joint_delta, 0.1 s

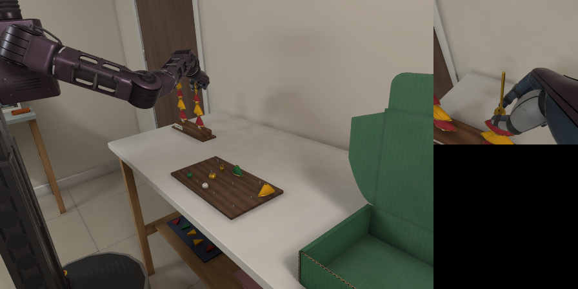R joints 58 22 -54 80 55 -55 51, 617 22 209, -6 57 -82, 100 10 0, 6, tips 14 26 105, 14 50 106, 5 38 55, -8 35 49, -18 35 44. Torso joints 712. Base. Camera 110 -1112 458, 42 83 -38, 87 -48 -9

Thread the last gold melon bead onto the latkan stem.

R491499499493496512494494t501507498i501493498m500500499r500500500l500500499 B500500500
